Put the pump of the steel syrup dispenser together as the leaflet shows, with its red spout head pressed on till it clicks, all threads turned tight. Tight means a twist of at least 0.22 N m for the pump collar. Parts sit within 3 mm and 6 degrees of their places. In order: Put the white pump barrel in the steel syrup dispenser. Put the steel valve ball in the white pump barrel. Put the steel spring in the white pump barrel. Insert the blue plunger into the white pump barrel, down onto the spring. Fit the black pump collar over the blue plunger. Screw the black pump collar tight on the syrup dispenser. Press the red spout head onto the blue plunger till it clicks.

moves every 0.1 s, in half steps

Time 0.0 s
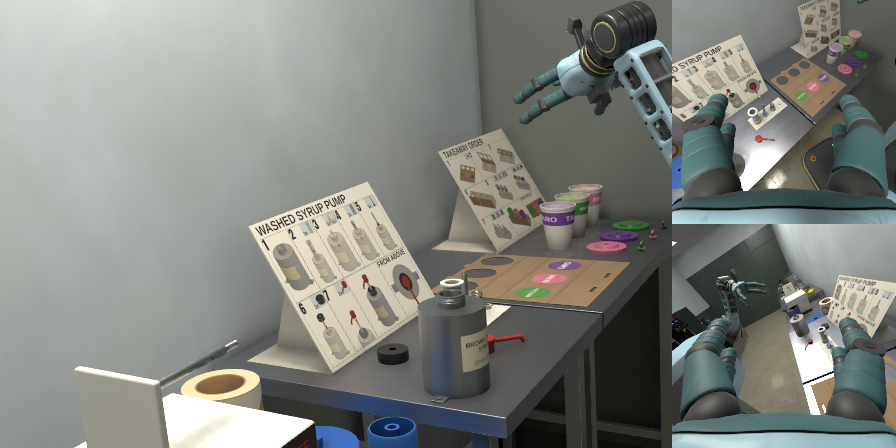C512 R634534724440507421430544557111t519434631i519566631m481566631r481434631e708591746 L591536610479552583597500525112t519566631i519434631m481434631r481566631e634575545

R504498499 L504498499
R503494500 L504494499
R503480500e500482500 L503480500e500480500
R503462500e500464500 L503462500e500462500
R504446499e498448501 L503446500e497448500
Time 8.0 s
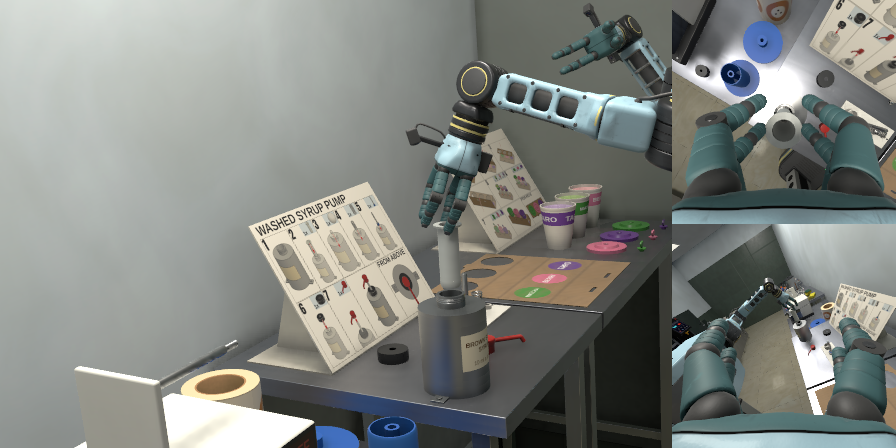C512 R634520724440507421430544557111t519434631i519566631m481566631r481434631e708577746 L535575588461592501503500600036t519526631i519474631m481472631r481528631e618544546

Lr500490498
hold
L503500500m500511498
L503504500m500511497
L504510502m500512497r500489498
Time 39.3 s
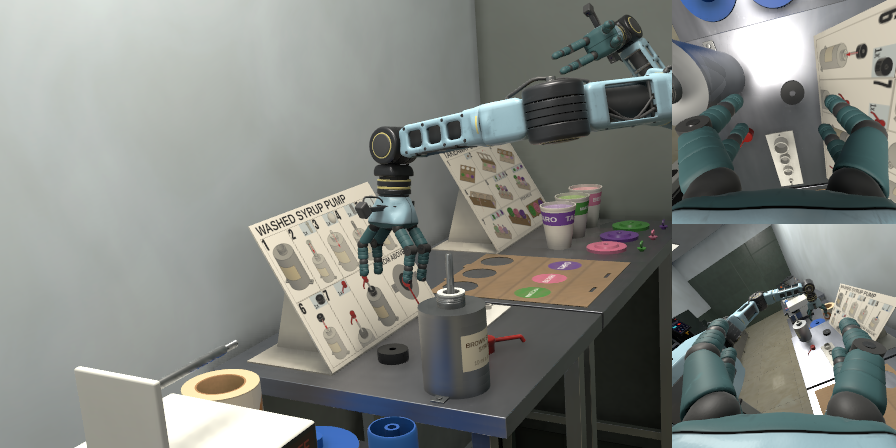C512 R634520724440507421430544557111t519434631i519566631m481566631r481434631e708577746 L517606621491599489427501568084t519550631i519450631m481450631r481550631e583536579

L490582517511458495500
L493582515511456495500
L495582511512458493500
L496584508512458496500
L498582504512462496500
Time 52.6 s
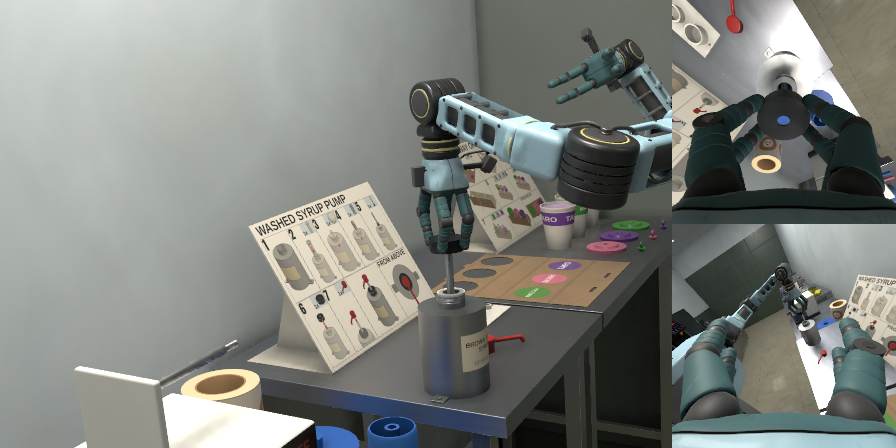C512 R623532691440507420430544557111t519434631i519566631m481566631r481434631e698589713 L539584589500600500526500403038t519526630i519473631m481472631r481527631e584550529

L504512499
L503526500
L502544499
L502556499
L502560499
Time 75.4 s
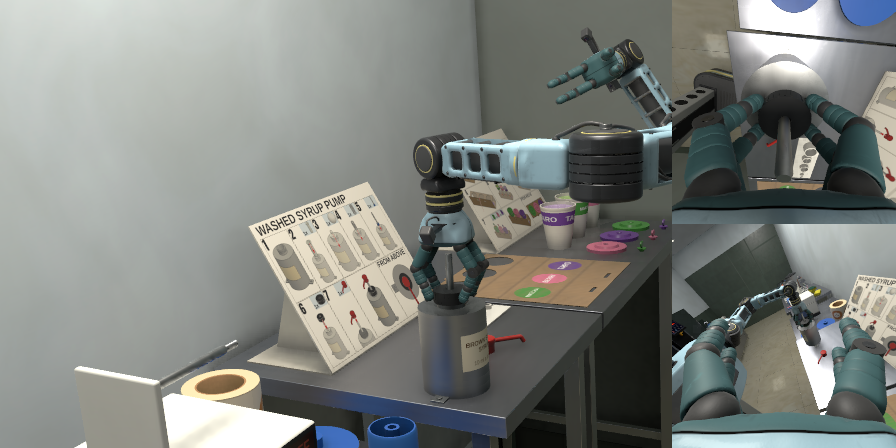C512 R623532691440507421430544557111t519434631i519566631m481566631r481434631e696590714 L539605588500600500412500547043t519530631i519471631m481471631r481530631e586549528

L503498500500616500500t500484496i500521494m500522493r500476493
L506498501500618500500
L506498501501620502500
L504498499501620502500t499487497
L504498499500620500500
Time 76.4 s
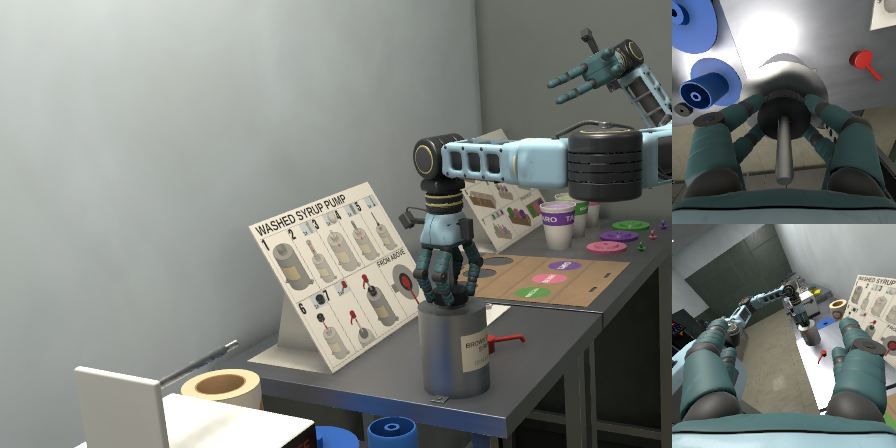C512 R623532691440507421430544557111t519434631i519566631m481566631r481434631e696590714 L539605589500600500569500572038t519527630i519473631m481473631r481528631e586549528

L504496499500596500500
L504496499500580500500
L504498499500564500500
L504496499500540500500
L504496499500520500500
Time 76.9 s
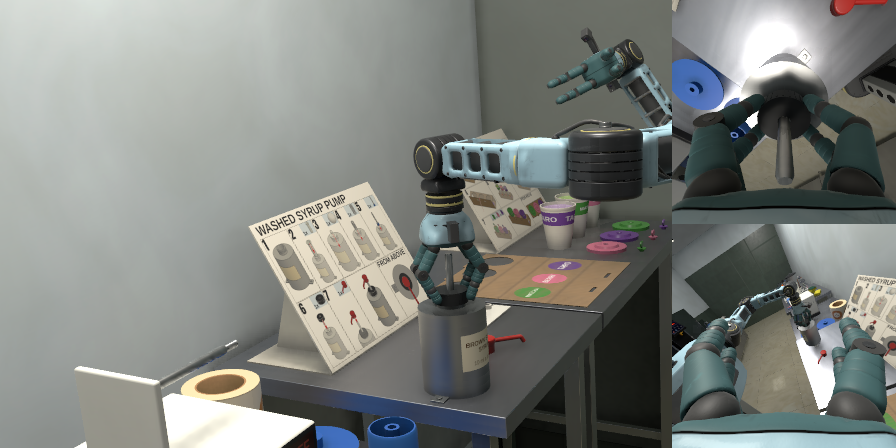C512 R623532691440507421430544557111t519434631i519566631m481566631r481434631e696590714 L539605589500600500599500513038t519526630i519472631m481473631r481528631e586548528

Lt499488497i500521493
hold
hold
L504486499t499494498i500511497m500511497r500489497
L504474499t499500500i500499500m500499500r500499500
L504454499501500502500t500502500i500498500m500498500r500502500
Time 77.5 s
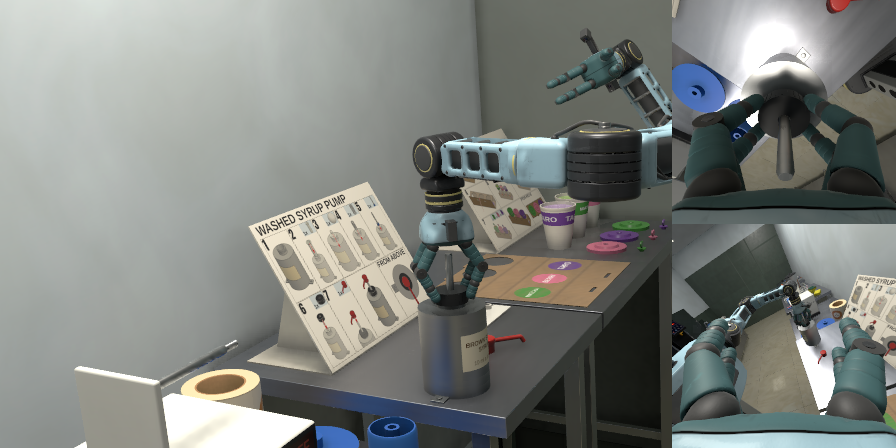C512 R623532691440507421430544557111t519434631i519566631m481566631r481434631e696590714 L539605589500600500599500511040t519527630i519472631m481472631r481528631e586548528

L506432501503496500500t500504500i500496500m500496500r500504500
L509412506506480501500t500507500i500493500m500493500r500507500
L512400513511464502500t500507500
L518404524515452504500
L527420537516448505500
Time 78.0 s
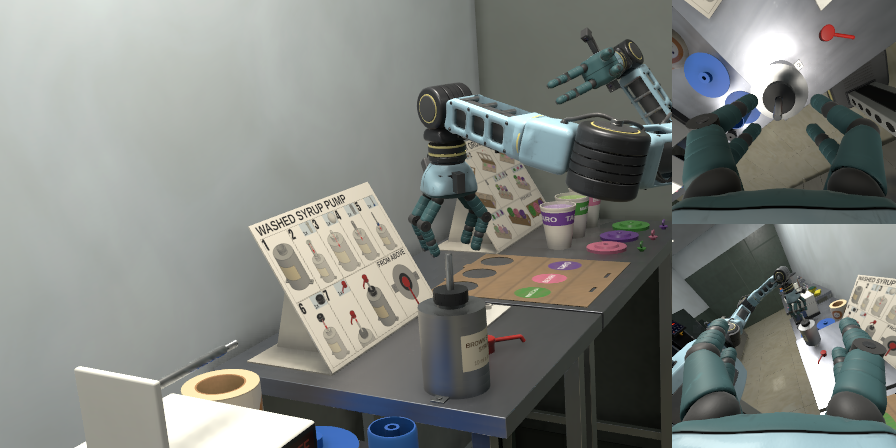C512 R623532691440507420430544557111t519434631i519566631m481566631r481434631e696590714 L541584592497600507595501533054t519535630i519465631m481465631r481535631e586547527

L538456552516446505500
L546496563515446507500
L549544571515440511500t499501500e496508501
L551578577518432514500
L551600574517426517500
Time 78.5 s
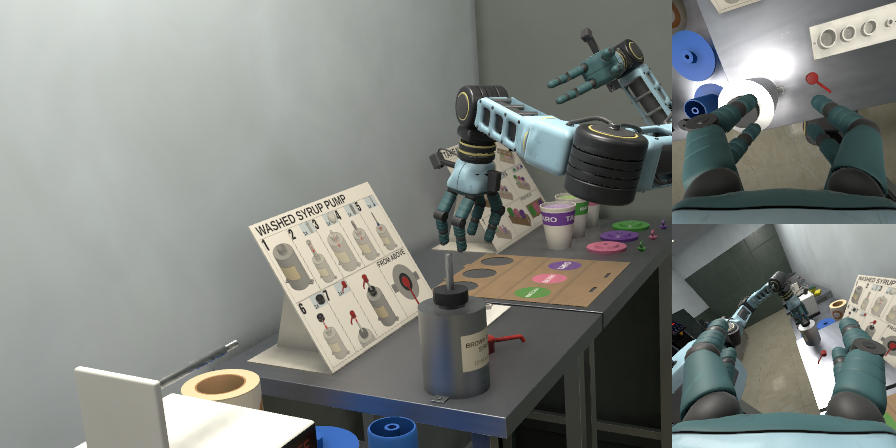C512 R623532691440507420430544557111t519434631i519566631m481566631r481434631e696590714 L550589607483598514569501573055t519536630i519465631m481465631r481535631e585548528

L551612569517424520500
L547620565515424521500
L545624561514424522500
L540626555510424525500
L537626550506426525500
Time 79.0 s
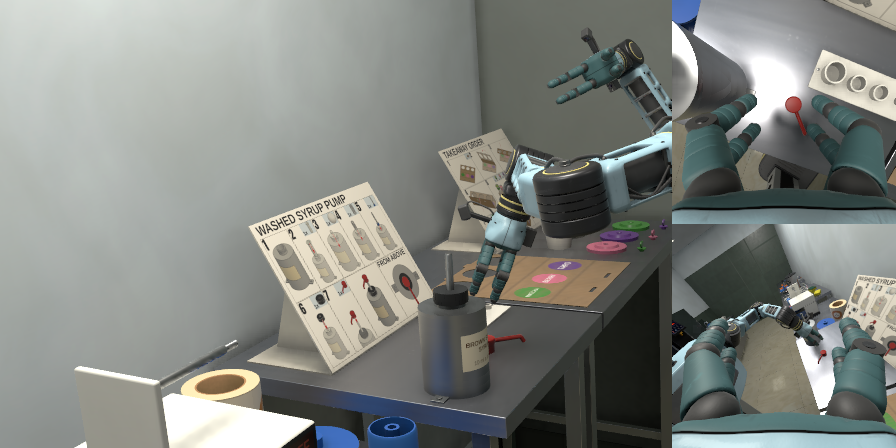C512 R623532691440507421430544557111t519434631i519566631m481566631r481434631e696590714 L559617620461592505515501599056t518536630i519464631m481465631r481536631e577561539

L531614539502434523500
L524598530501446519500
L516574515501464514500
L509550506499480508500
L504526499
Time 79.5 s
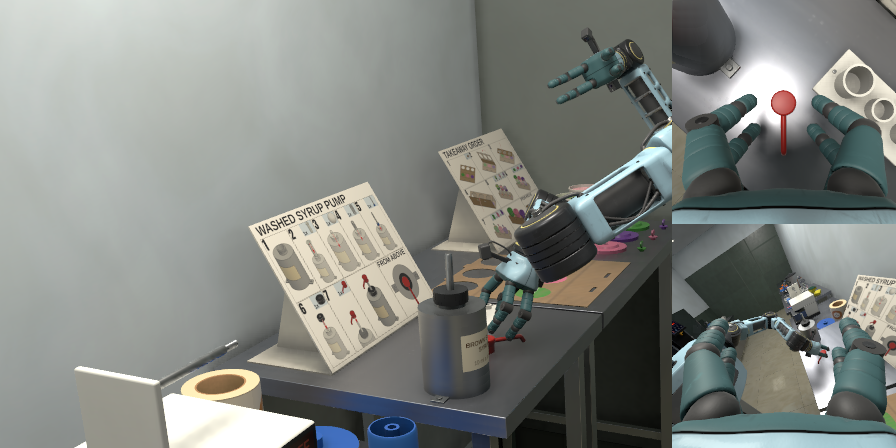C512 R624532691440507421430544557111t519434631i519566631m481566631r481434631e696590714 L562634625451587491482500598056t518536630i519464631m481465631r481536631e575580555

hold
L502502499500500500500
hold
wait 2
Re506494495 L502506499t500494500i500506500m500506500r500494500e504492502
L502512499t500488500i500512500m500512500r500488500
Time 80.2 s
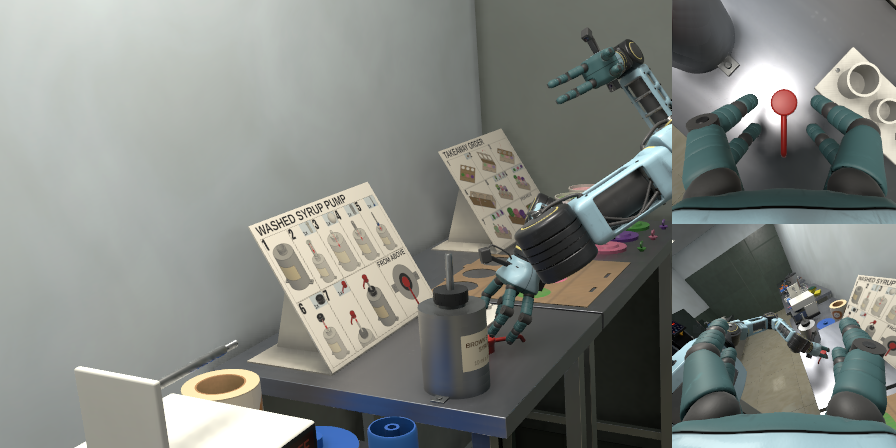C512 R623532691440507421430544557111t519434631i519566631m481566631r481434631e697590714 L562636625451587491482500598054t518535630i519465631m481465631r481535631e575581555

L502516499t500488500i500512500m500512500r500488500
L502516499t500489501i500512500m500512500r500488500
L502512499t500489501i500512500m500512500r500488500
L502510499t500489500i500512500m500511500r500488500
L502506499t500496500i500503500m500503500r500497500
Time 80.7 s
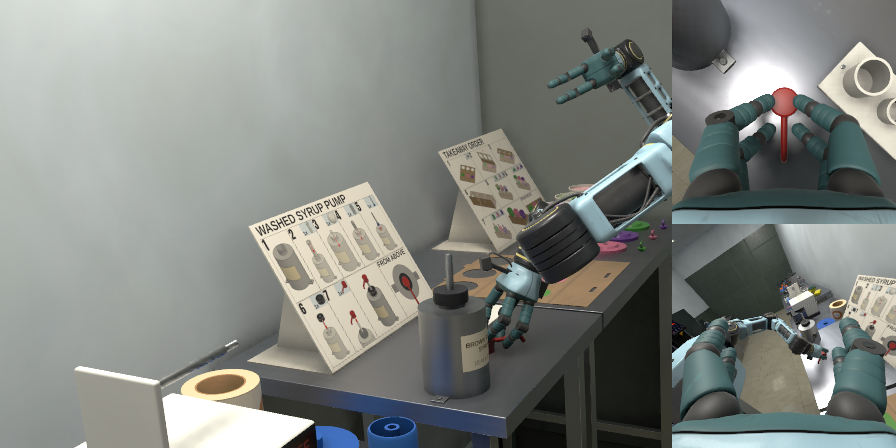C512 R623532691440507421430544557111t519434631i519566631m481566631r481434631e697589713 L562639625451587491482500598015t518515631i519484631m481484631r481516631e576581555

Lt500495498i500507498m500507498r500493498
Lt500492497i500511496m500511496r500489496
Lt500491497i500513495m500513495r500487495
Li500513495
L502498499
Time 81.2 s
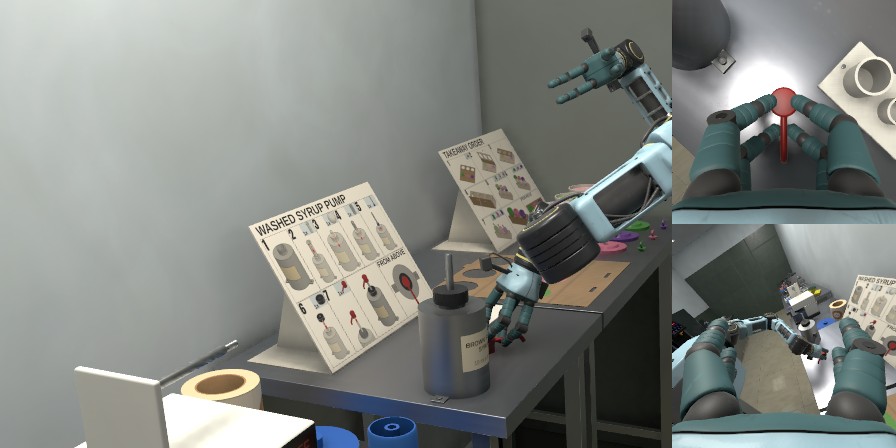C512 R624532691440507421430544557111t519434631i519566631m481566631r481434631e697589713 L562639625451586491482500598014t518514631i519485631m481490629r481510629e576581555

L500490500500502500500
L497476500500504500500t500493498i500511496m500506498r500494498
L486454498500510500500t500495498i500509497m500504499r500496498
L474432494500518500500
L458412486500528500500
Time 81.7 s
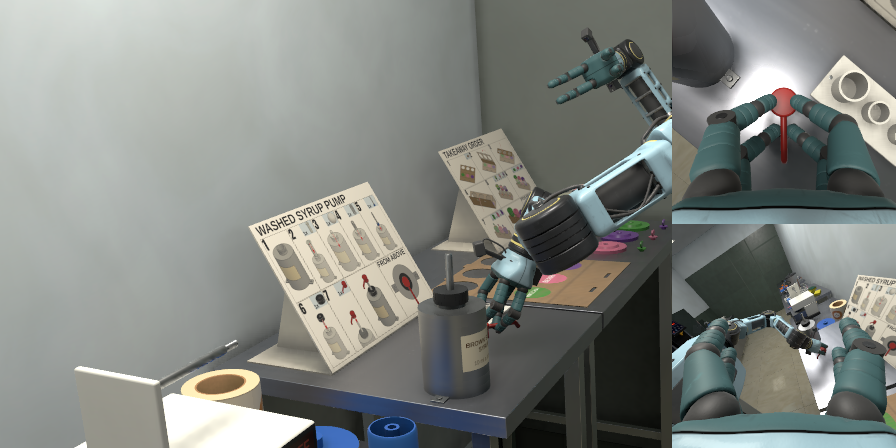C512 R623532691440507421430544557111t519434631i519566631m481566631r481434631e697589713 L559630625450587495490500599013t518514631i519485631m481490629r481510629e575577553

L446398477500536500500
L441392466500540500500
L444390457500540500500t500493498i500511496m500506498r500494498
L451390447500540500500i500513495m500507497r500492497
L458390439501542502500t500492497m500508497
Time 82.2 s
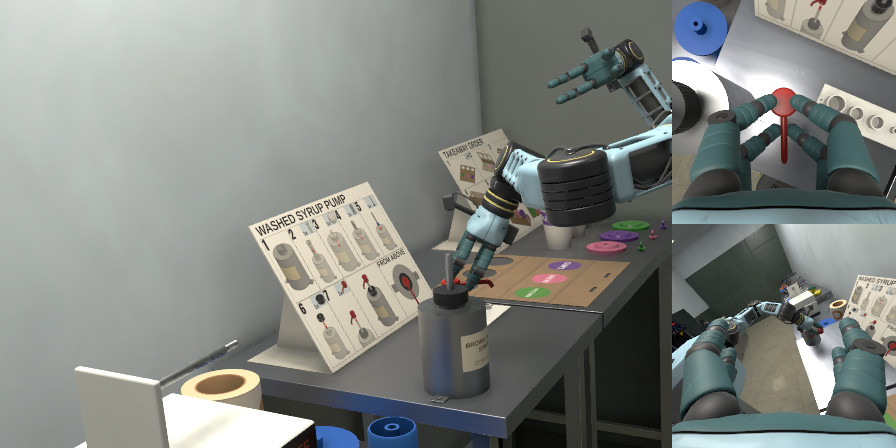C512 R623532691440507420430544557111t519434631i519566631m481566631r481434631e697589713 L547609617451587508518500598013t518514631i519485631m481490629r481510629e578557536

L468392429501542502500
L482394421500542500500e594406419
L500398416500540500500e611420424
L517408411500536500500
L537426416500526500500
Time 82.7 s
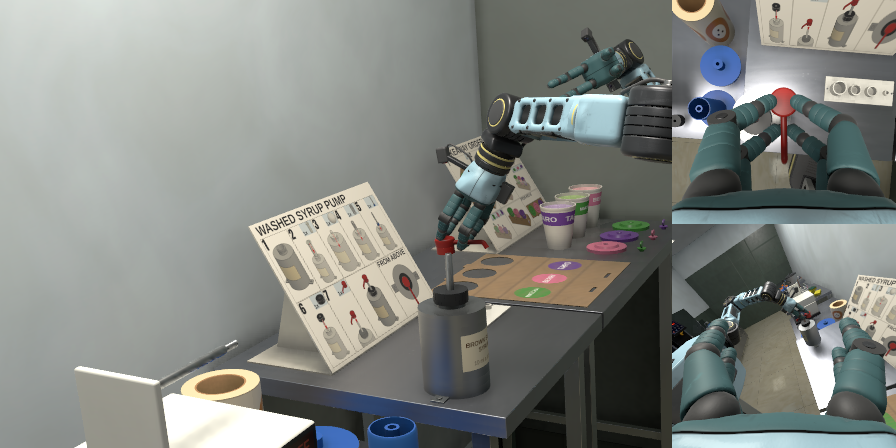C512 R623532691440507420430544557111t519434631i519566631m481566631r481434631e697589713 L544584598456586525550500587013t519514631i519485631m481490629r481510629e601536518

L550448426
L547476449
L533498471
L519506489
L509506496t500495498i500509497m500503498r500496498
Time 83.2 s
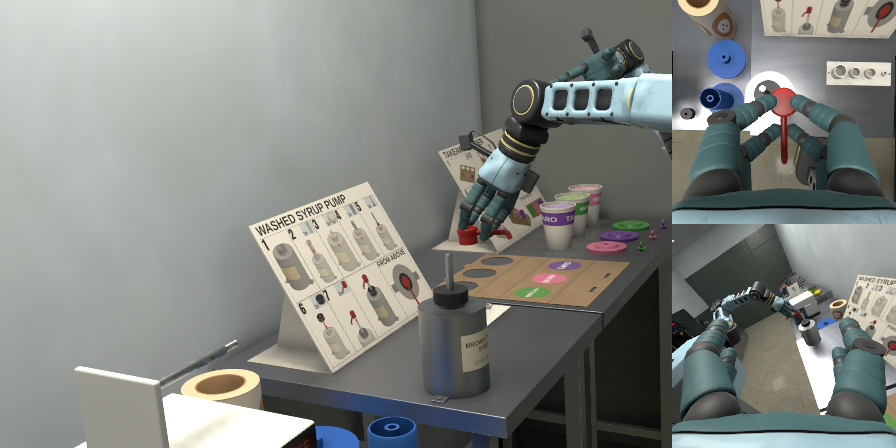C512 R623532691440507420430544557111t519434631i519566631m481566631r481434631e697589713 L552580590457586526553500585013t519514631i519485631m481490629r481510629e618532512

hold
hold
hold
L492498496
L481500491501502502500
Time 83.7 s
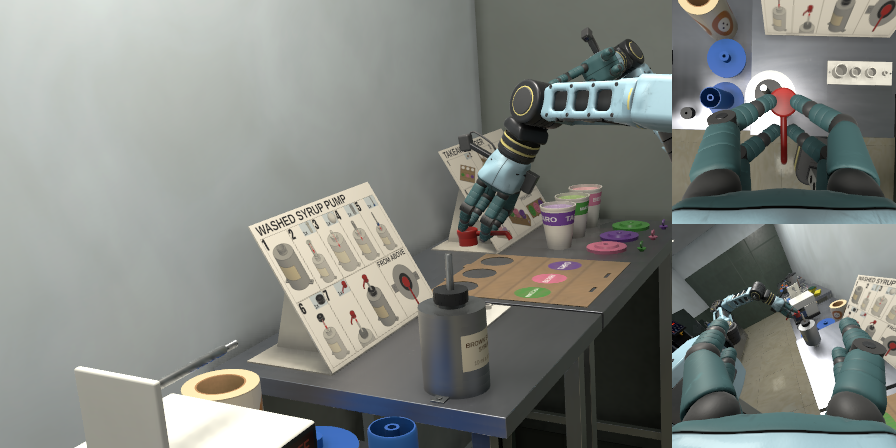C512 R624532691440507421430544557111t519434631i519566631m481566631r481434631e697589713 L551580589458587526553500585013t519514631i519485631m481490629r481510629e618532512

L471500487
L464502484502502503500
L467502485
L473500487501502504500
L485500493
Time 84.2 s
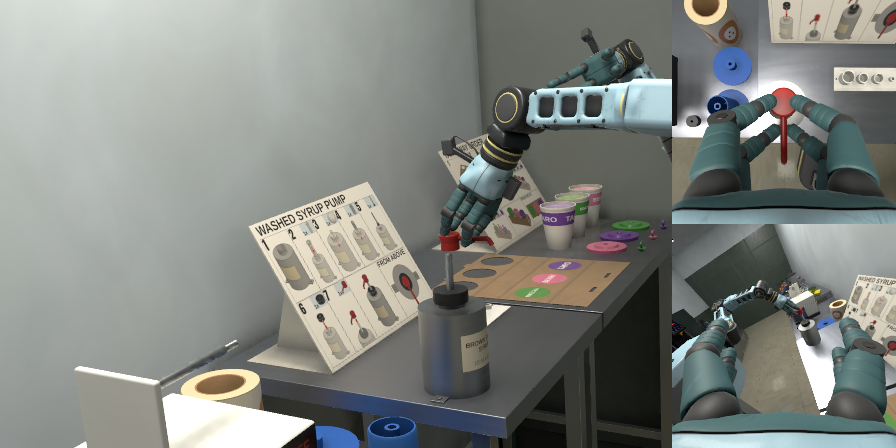C512 R623532691440507421430544557111t519434631i519566631m481566631r481434631e697589713 L544581586457586528554500584013t519514631i519485631m481490629r481510629e617533512

hold
L502504499500500500500
L502510499
L502514499
L503516500
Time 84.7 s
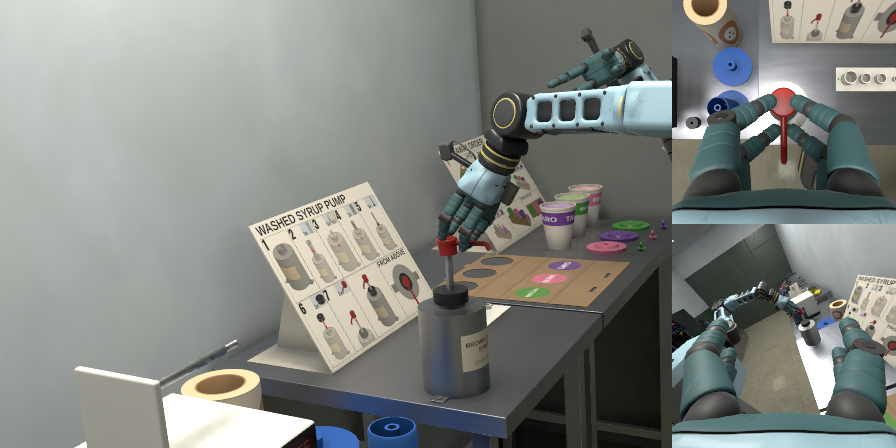C512 R623532691440507421430544557111t519434631i519566631m481566631r481434631e697589713 L543583586456585528554500584013t519514631i519485631m481490629r481510629e616533512

L503510500
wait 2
Lt500494498i500512496m500506498r500494498
Lt500493497i500513495m500507497r500492497
Lt500492497i500514495m500508497
L503506500
L503510500
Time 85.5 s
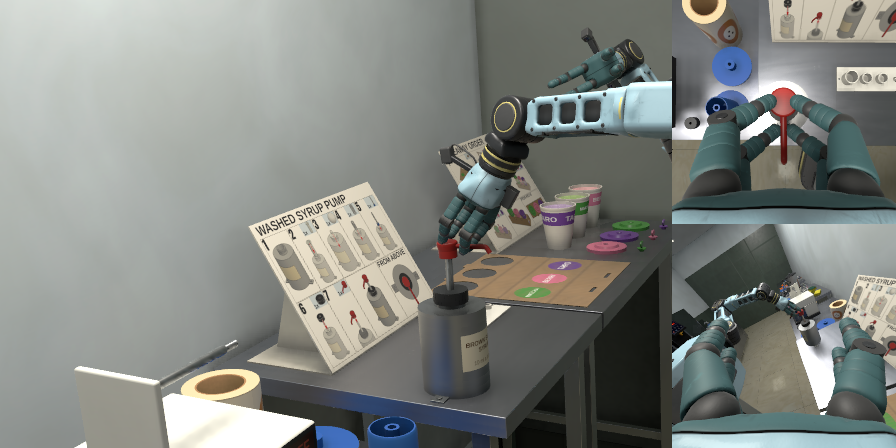C512 R623532691440507421430544557111t519434631i519566631m481566631r481434631e697589713 L543584586456585528554500584013t519514630i519485631m481490629r481510629e616533512

L503514500
L502520499
L502522499
L502524499
L500518500
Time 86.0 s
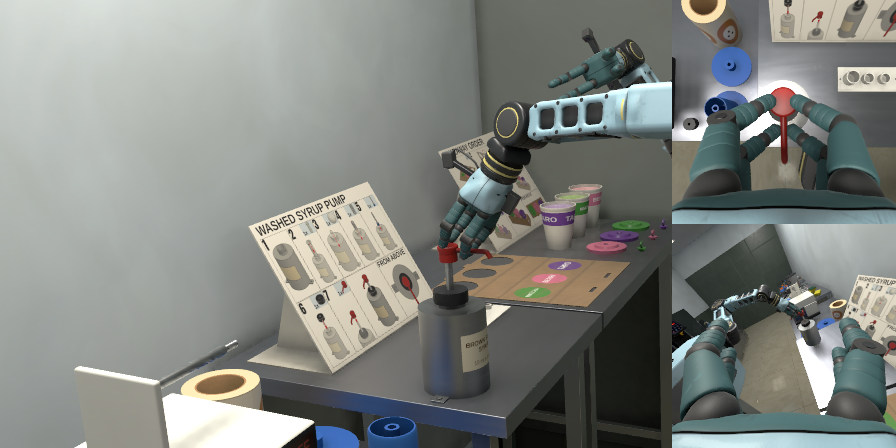C512 R624532691440507421430544557111t519434631i519566631m481566631r481434631e697589713 L543586586455585529554500584013t519514630i519484631m481490629r481510629e617532512

hold
L500512500
L500506500
L500500500
L500496500
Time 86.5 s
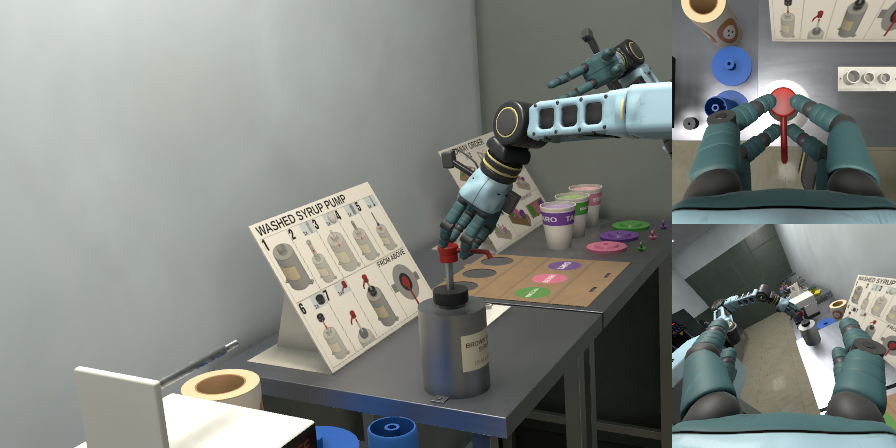C512 R623532691440507421430544557111t519434631i519566631m481566631r481434631e697589713 L543586586456585528554500584013t519514630i519484631m481490629r481510629e617532512

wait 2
Lt500494498i500512496m500506498r500494498
Lt500495499i500510497m500504499r500496499
Lr500496498
hold
Lt500495498
hold
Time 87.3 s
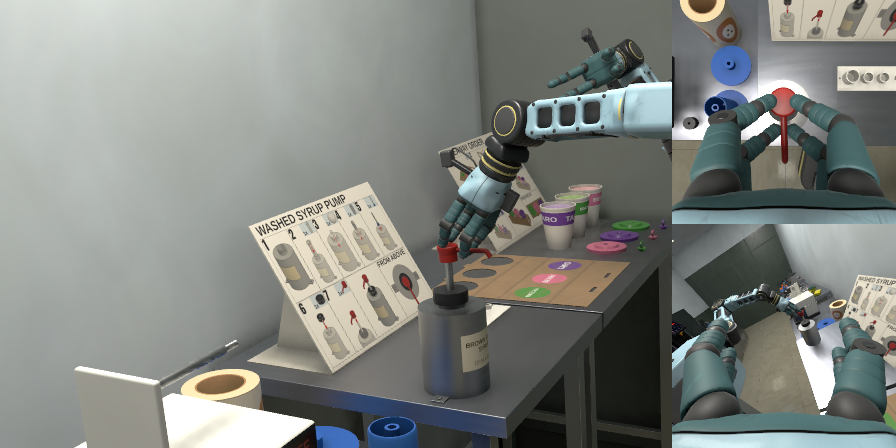C512 R623532691440507421430544557111t519434631i519566631m481566631r481434631e697589713 L543585586456585528554500584013t519513631i519485631m481490629r481511630e616532512

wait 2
L502496499
Lt500502500i500503498m500497500r500502500
L503492500t500518502i500485501m500480503r500520503
L504490499t500532501i500470500m500465502r500534502
L506480498t500531500i500468500m500466501r500534501e500510497
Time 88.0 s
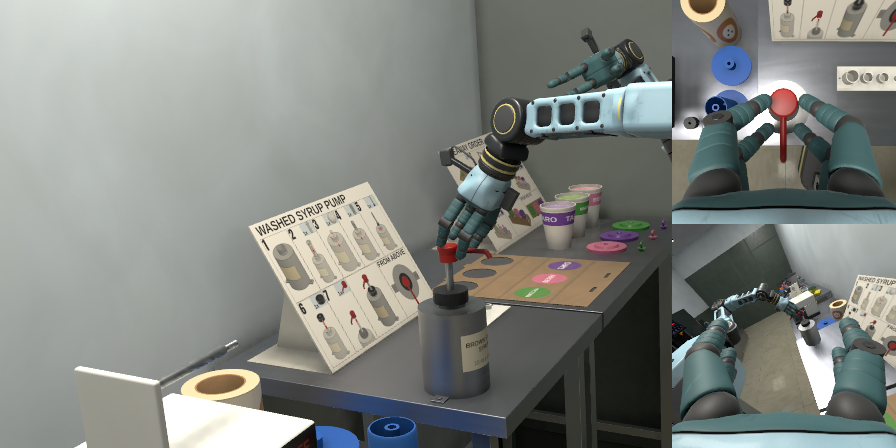C512 R623532691440507421430544557111t519434631i519566631m481566631r481434631e697589713 L543585586457586528554500584027t519523632i519480632m481481631r481519631e616532512

L511468495e509506496
L528448484e531504492
L547434473e555502487
L565430460e575512485
L574434456e573538481
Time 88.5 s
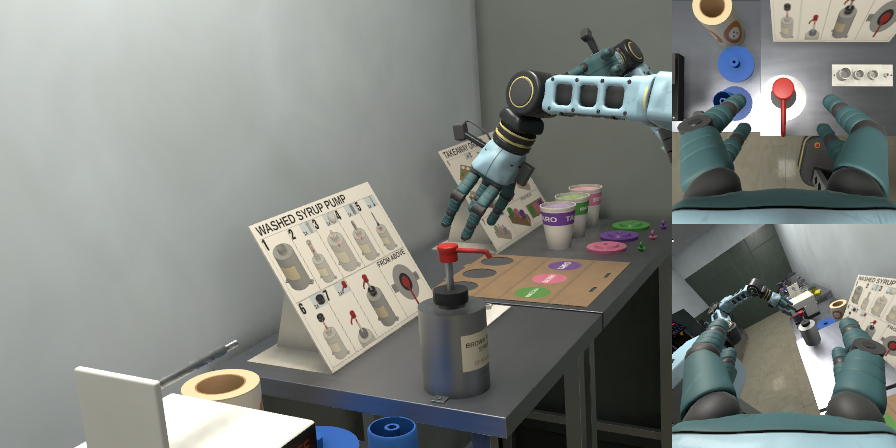C512 R623532691440507420430544557111t519434631i519566631m481566631r481434631e697589713 L548575583456585528554500584080t519548631i519453631m481453631r481548631e626534510

L564452463e550556483
L544468473e525556487
L524484485e508532494
Le500514497
hold
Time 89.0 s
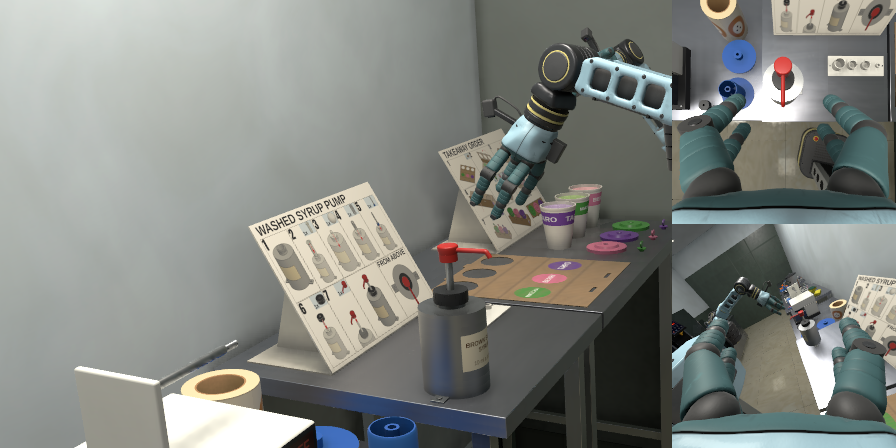C512 R623532691440507420430544557111t519434631i519566631m481566631r481434631e697589713 L559566576456585528554500584080t519548631i519452631m481452631r481548631e633543507

hold
hold
hold
hold
hold
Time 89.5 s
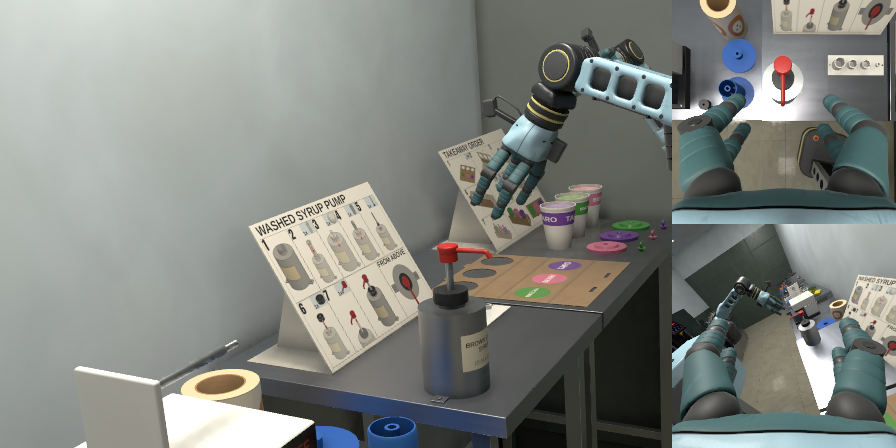C512 R623532691440507421430544557111t519434631i519566631m481566631r481434631e697589713 L559566576456585528554500584080t519548631i519452631m481452631r481548631e632543507

hold
hold
hold
hold
hold
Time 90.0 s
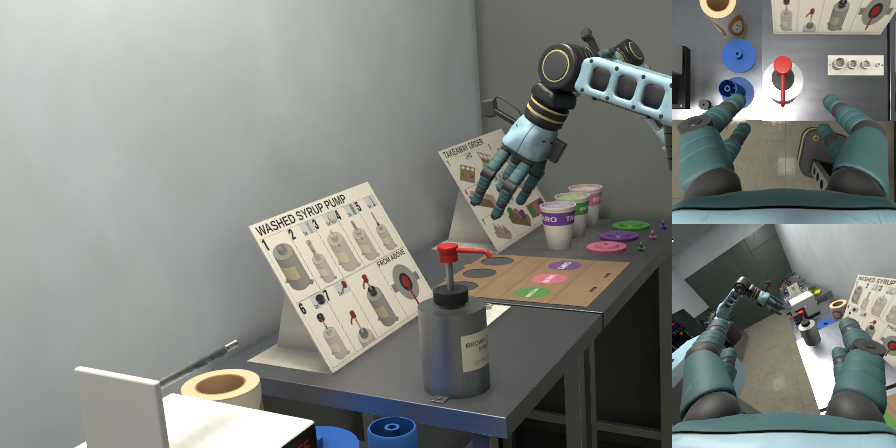C512 R623532691440507421430544557111t519434631i519566631m481566631r481434631e697589713 L559566576456585528554500584080t519548631i519452631m481452631r481548631e632543507

done
